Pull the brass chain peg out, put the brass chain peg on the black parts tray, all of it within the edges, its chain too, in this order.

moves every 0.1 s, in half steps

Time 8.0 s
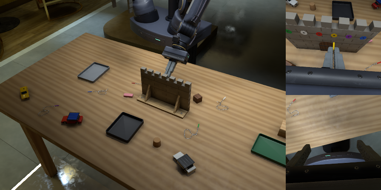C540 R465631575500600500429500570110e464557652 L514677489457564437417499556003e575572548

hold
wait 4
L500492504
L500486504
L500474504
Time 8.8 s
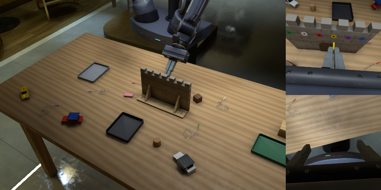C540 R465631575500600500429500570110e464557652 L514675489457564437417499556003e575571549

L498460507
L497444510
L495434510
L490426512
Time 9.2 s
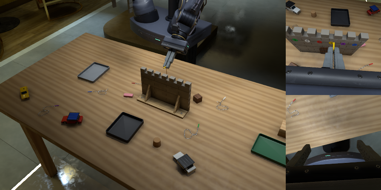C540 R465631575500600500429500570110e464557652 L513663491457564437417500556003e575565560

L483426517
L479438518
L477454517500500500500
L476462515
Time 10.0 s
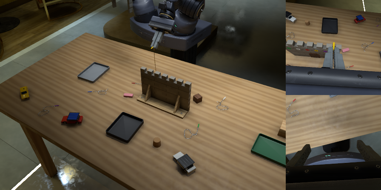C540 R465631575500600500429500570110e464557652 L499643500458565437417499555003e575559575

L416482532503500497500
L412492516504500499500
L415496500504500499500
L421498478504500499500e438510453
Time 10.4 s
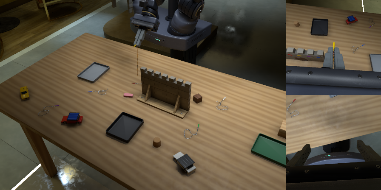C540 R464631575500600500429500570110e464557652 L481642501459568439417499555003e566560566

L431498459501498497500e438514455
L442498436502498499500
L455498419502498499500
L469498407502500499500
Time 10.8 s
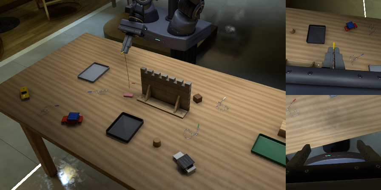C540 R465631575500600500429500570110e464557652 L469642487461570440416500554003e554564556

L479500399501500497500
L492500394501500497500
L499500394502500499500
L505500393502498499500
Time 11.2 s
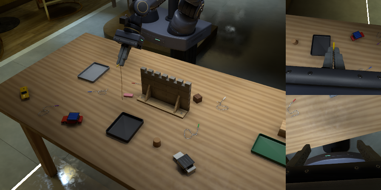C540 R465631575500600500429500570110e464557652 L467643464463572442416500554003e549573543

L507500399502498499500
L506500414
L506500425502500499500
L505498440
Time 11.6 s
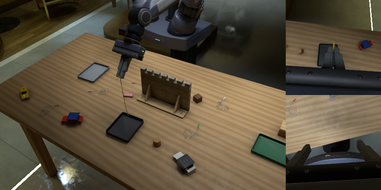C540 R465631575500600500429500570110e464557652 L468644445463574443416499554003e547584532

L505498456499498498500
L502498471
L500498483
L502498493
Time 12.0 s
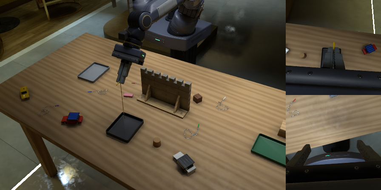C540 R465631575500600500429500570110e464557652 L469644439465574443415500553003e544590528

hold
hold
hold
hold
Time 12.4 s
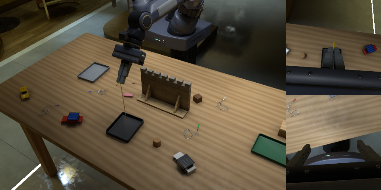C540 R465631575500600500429500570110e464557652 L469644439465574443415500553003e544590528

hold
hold
hold
hold
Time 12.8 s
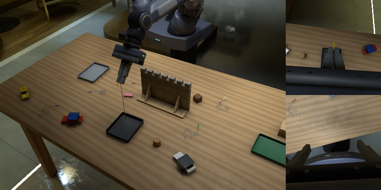C540 R465631575500600500429500570110e464557652 L469644439465574443415500553003e544590528

hold
hold
hold
hold
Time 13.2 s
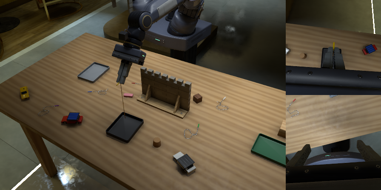C540 R465631575500600500429500570110e464557652 L469644439465574443415500553003e544590528

hold
hold
hold
hold
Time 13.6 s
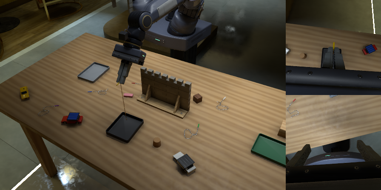C540 R465631575500600500429500570110e464557652 L469644439465574443415500553003e544590528

hold
hold
hold
hold
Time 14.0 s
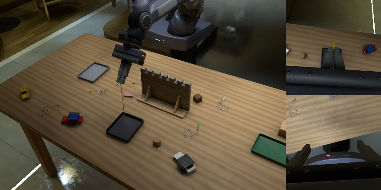C540 R465631575500600500429500570110e464557652 L469644439465574443415500553003e544590528

L499510503502500499500
L499526503506500498500
L501544502507500495500
L501556504509500495500e482524487
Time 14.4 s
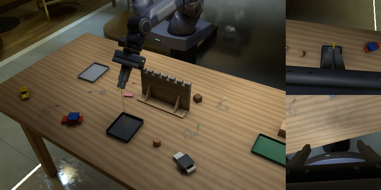C540 R465631575500600500429500570110e464557652 L469651439466577446415500553003e543593527

L500572506512500491500
L500582504514500491500
L500590504514500491500
L501590504514500491500
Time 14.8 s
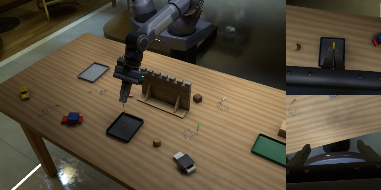C540 R465631575500600500429500570110e464557652 L469669440472584454415500553003e539601523

L500588504514500491500
L500586504514500493500
L496580500511502494500
L494574496507500495500
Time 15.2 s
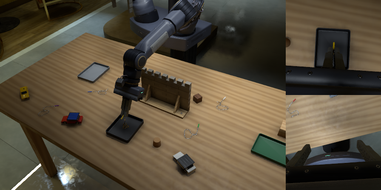C540 R465631575500600500429500570110e464557652 L468688439476589462415500553003e534615519

L493564492e468556495
L492552490e471548498
L495538493
L497526499
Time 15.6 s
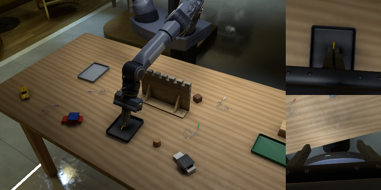C540 R465631575500600500429500570110e464557652 L467699437477590463415500553003e529625518

L500510500
L499502503
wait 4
L501498502500500500519
hold
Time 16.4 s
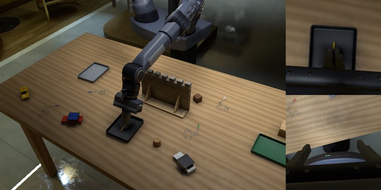C540 R465631575500600500429500570110e464557652 L467700437477590463415500553003e528626518

hold
hold
hold
hold
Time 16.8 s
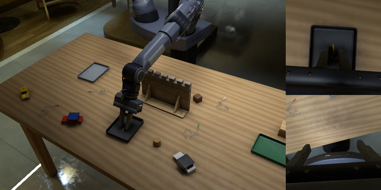C540 R465631575500600500429500570110e464557652 L467700437477590463415500553022e528626518

L501496504
L501482504
L502466506500500500540
L505442513500502500540
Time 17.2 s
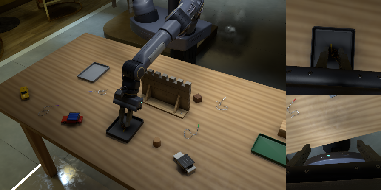C540 R465631575500600500429500570110e464557652 L467695437477590463415500553022e529624518

L510424520500502500540
L520408531500500500540
L526408541500500500540
L529414543500500500540e539416524
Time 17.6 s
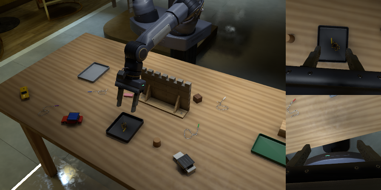C540 R465631575500600500429500570110e464557652 L471677444476590463416500554064e537608520

L526428541500500500540e536434523
L518450532502500499539e530464512
L512466521e522482507
L506484511e510492503
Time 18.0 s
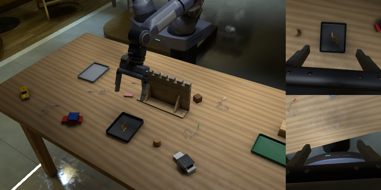C540 R465631575500600500429500570110e464557652 L475668449476590463416500553110e544597524

L500494506e500500500
hold
hold
hold
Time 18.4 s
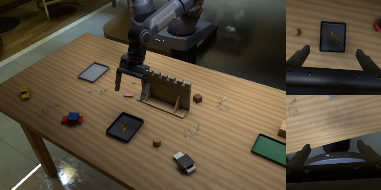C540 R465631575500600500429500570110e464557652 L475667449476590463415500553110e544597524

hold
hold
hold
hold
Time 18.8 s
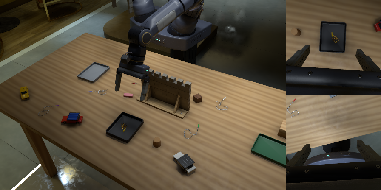C540 R465631575500600500429500570110e464557652 L475667449476590463415500553110e544597524

done
